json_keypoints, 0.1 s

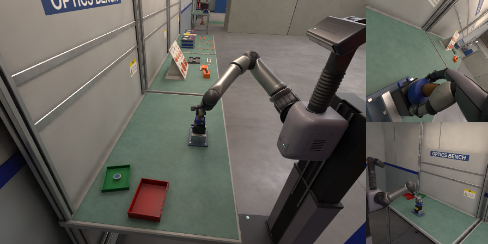R 465 -227 132, 0 1 -100, 24 -97 -1, 63, tips 13 2 105, 20 77 105, 5 77 105, -8 34 55. Base. Camera 525 667 710, 3 -83 -56, -100 -5 3
{"arm": {"points": [464.9, -227.4, 252.1, 454.8, -186.5, 132.4, 474.8, -267.0, 131.9], "thumb": [12.8, 1.6, 104.8], "index": [19.7, 77.2, 105.5], "middle": [5.4, 77.0, 105.2], "ring": [-8.4, 34.0, 55.1]}, "base": [0.0, 0.0, 0.000]}

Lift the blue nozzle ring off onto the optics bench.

{"arm": {"points": [464.9, -225.7, 252.3, 477.6, -186.2, 132.2, 451.7, -265.5, 132.4], "middle": [5.4, 77.1, 105.2], "ring": [-8.5, 34.0, 55.2]}}
